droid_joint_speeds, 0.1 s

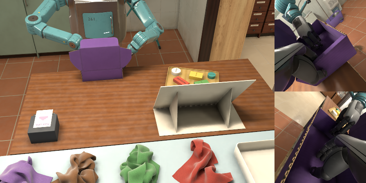R joints 91 30 -94 92 91 -46 -17, 515 -28 857, 0 0 -100, 25 97 0, 28, tips 16 24 124, 21 66 125, 4 68 125. L joints 62 26 -39 81 81 -87 -53, 543 120 879, 0 -4 -100, -1 100 -4, 4, tips 16 -39 122, 20 -58 124, 4 -58 125. Torso joints 248. Base. Camera 1971 34 1866, -77 10 -63, 13 99 0

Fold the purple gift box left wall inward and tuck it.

[0.31, 0.02, 0.11, 0.32, -0.02, -0.25, 0.41, 0.72, 0.000, -0.009, 0.000, -0.001, 0.013, 0.009, 0.000, 0.009, 0.010, -0.02, 0.02, 0.01, 0.06, 0.00, 0.00, 0.03, 1.00, -0.011, 0.023, 0.011, -0.007, -0.020, 0.000, 0.002, -0.010, 0.000, 0.000, 0.000, 0.000, 0.00]
